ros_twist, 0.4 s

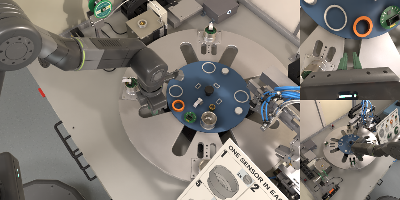R 639 87 1, 1 -1 -100, 9 -100 1, 15. Base. Camera 479 -371 877, 16 48 -86, 93 -36 -3

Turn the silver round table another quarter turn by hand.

twist: {linear: {x: 0.061, y: 0.182, z: 0.001}, angular: {x: 0.01, y: 0.00, z: -0.49}}
gripper: {position: 0.016}
cmd_vel: {linear: {x: 0.000, y: 0.000}, angular: {z: 0.000}}
